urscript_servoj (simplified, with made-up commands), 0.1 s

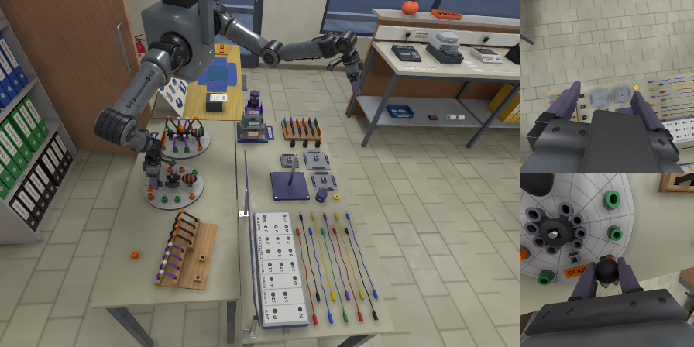R joints 2 82 -110 126 27 -54 -126, -31 -402 96, -2 -21 -98, 35 -92 19, 38. L joints 68 -8 -16 52 -3 -92 21, 775 92 521, 50 6 -87, 4 -100 -5, 94. Torso joints 607. Base. Camera 581 -1140 1133, -11 68 -73, 97 24 8
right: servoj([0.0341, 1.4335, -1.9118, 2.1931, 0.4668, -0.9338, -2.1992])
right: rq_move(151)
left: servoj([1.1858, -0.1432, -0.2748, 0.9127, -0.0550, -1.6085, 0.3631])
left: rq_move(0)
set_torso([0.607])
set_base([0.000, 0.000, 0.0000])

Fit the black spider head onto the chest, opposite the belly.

right: servoj([0.0125, 1.3058, -1.9795, 2.1890, 0.6838, -1.0166, -2.3318])
right: rq_move(254)
left: servoj([1.1835, -0.1433, -0.2758, 0.9141, -0.0545, -1.6075, 0.3639])
set_base([0.000, 0.000, -0.0001])
